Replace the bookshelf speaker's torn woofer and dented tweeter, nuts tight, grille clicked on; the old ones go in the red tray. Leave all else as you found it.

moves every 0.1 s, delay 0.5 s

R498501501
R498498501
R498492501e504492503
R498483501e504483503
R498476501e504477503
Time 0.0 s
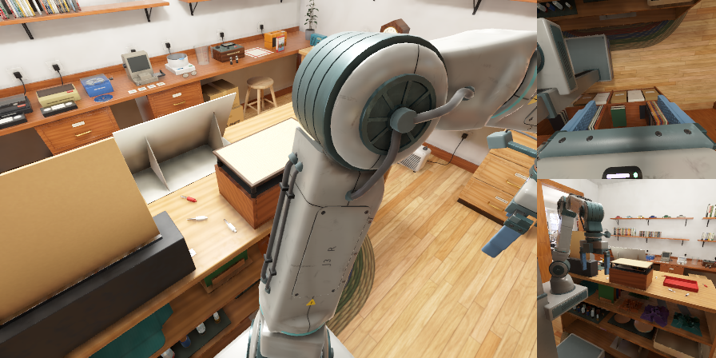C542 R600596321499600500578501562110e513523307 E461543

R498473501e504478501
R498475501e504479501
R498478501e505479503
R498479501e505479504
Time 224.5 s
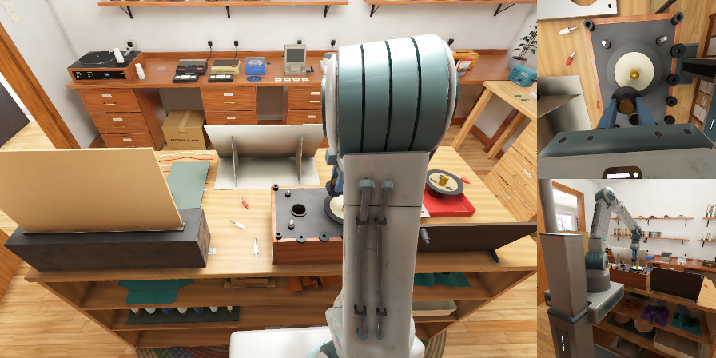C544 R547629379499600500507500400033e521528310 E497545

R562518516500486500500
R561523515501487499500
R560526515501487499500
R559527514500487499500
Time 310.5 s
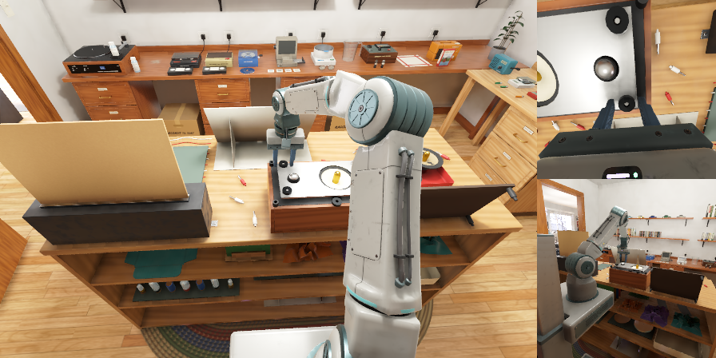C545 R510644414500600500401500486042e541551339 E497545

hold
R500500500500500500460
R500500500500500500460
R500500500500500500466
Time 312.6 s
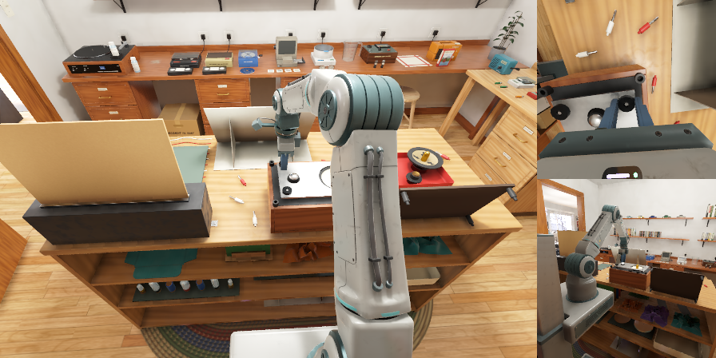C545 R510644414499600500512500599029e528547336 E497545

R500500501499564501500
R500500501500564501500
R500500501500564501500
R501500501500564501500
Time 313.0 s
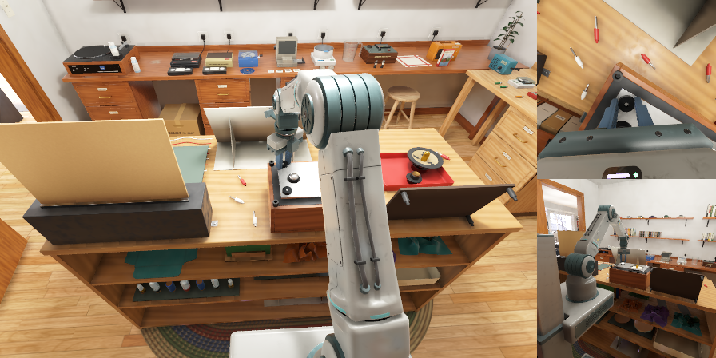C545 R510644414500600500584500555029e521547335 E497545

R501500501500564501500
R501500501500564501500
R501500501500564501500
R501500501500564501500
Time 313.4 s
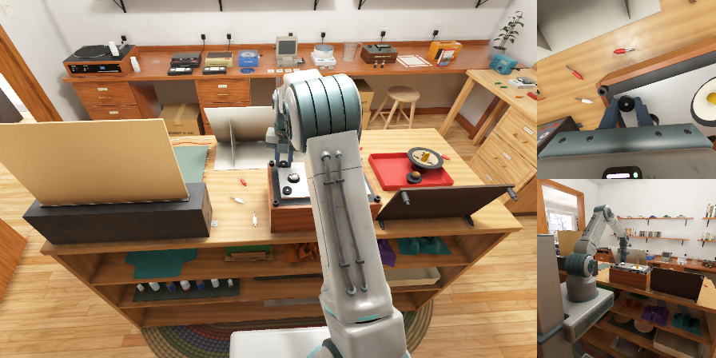C545 R509644413500600500595500470029e514547334 E497545

R501500500500564500500e479507498
R501500500500563500500
R502500500500563500500
R502500500500564500500
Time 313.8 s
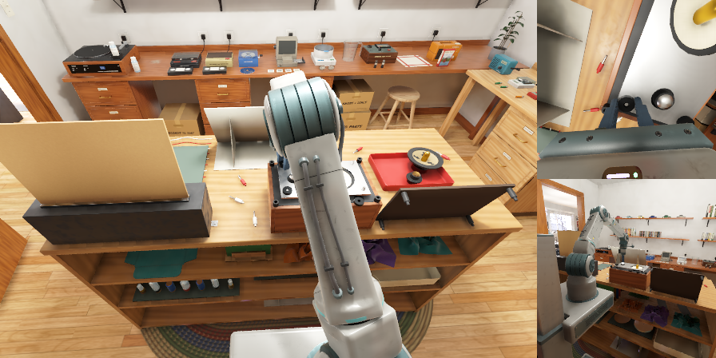C545 R509644414500600499537499407029e508549334 E497545

R501500499500564500500
R501500499500564501500
R501500499500551501500
R501500499499528500500
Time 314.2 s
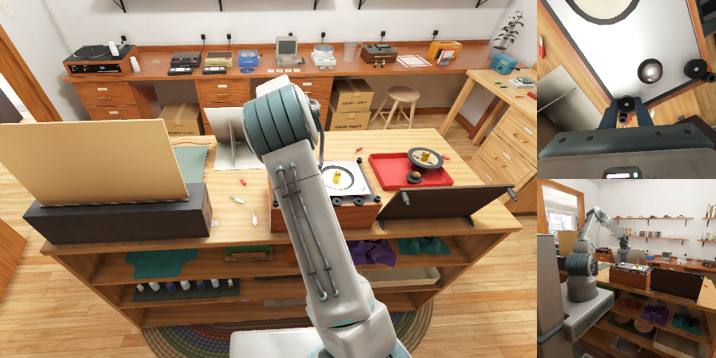C545 R509644414499600500453499412029e500552333 E497545

R501500500499509500500
hold
hold
R501500500500501500514
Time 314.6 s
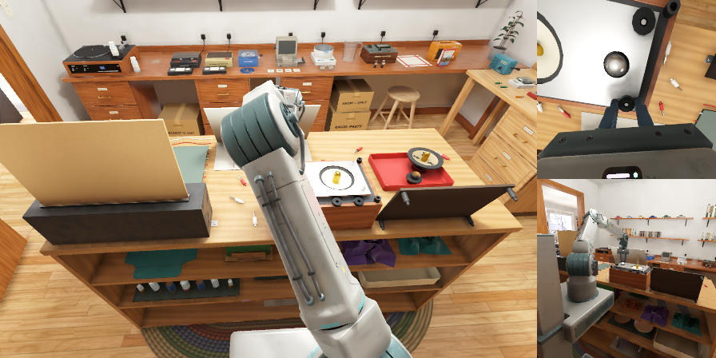C545 R509644414499600500402499479029e493555332 E497545

hold
hold
hold
hold
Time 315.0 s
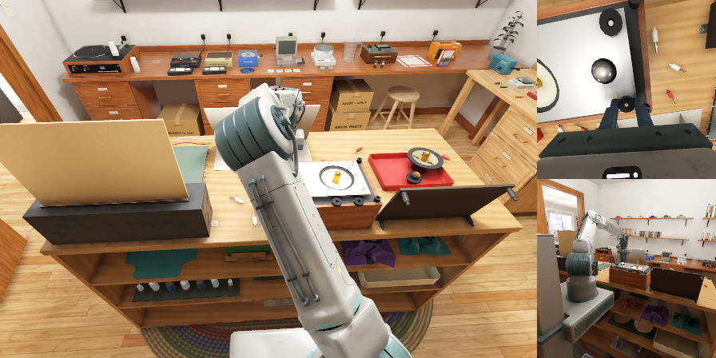C545 R509644414499600500400499503028e492557333 E497545

hold
R501488499500498500500
R503478498500495500500
R507477494501485500500
R511487490500474500500
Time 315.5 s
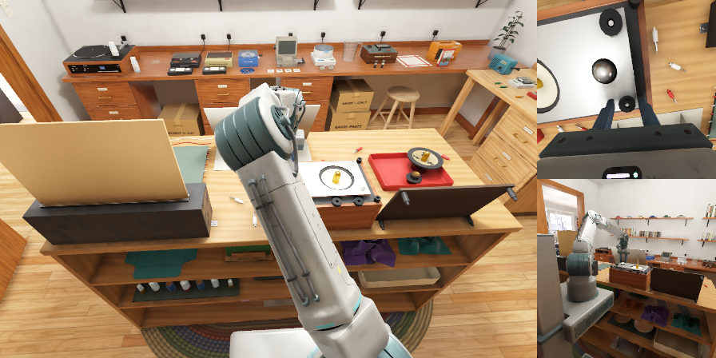C545 R509644414499600500400499504042e491557333 E497545

R517495484500460500500
R523499480500449499500
R526500476500441499500
R527500475500438499500e526477485
R527500475500437500500e527478485
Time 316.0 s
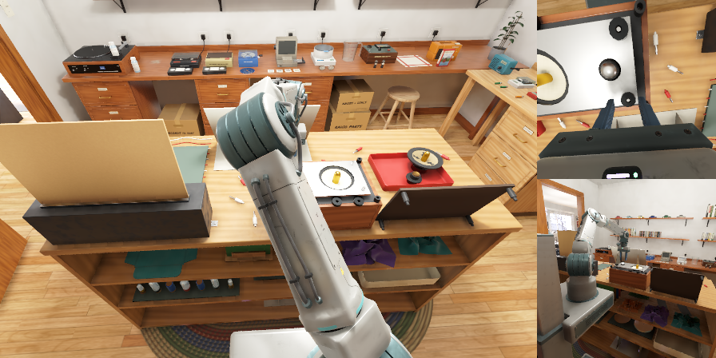C545 R510638413499600500400499495042e493553331 E497545

R528500474500437500500e529480484
R528500475500436499500
R527500475500436499500
R527500475500436499500
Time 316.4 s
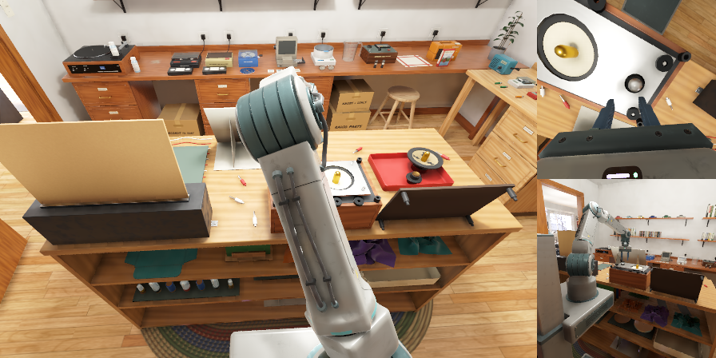C545 R519637405500600500423500436042e501544326 E497545

R527500475500437499500
R527500475500437499500
R526500476500439499500
R523500479500447499500
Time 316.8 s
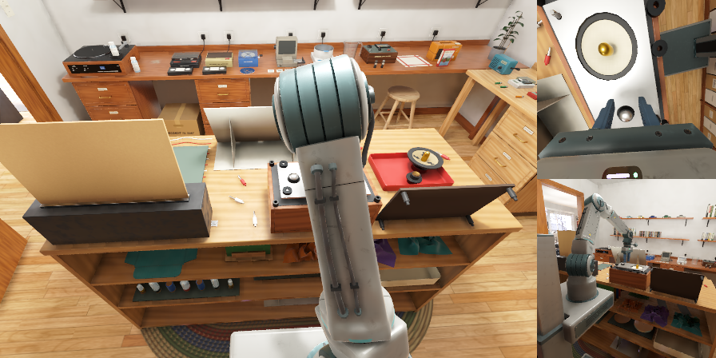C545 R529637395499600500500500400042e513536319 E497545

R519500483499457500500
R512500488499470500500
R508500492500480500500
R505500496500489499500
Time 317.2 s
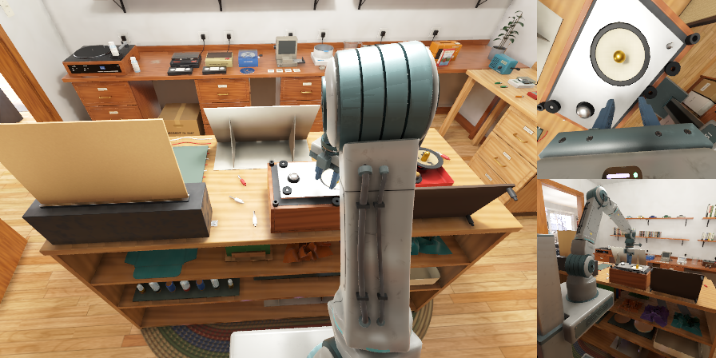C545 R540637385500600501577501436042e524530312 E497545

R503500497500494500500
R501500499500497500500
R501500499500498500500
hold
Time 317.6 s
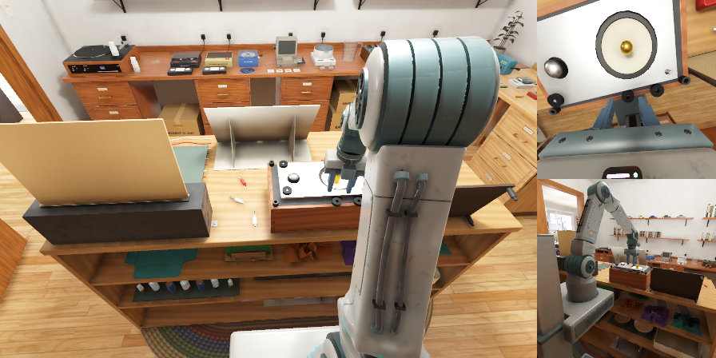C545 R548637378499600500600501492042e531528308 E497545

hold
hold
R497513500
R495526500
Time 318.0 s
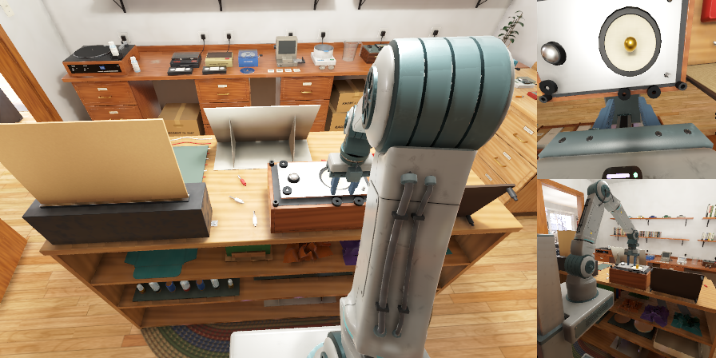C545 R549637376499600500600501504042e532527306 E497545

R495533501
R498528501
R500517499
hold
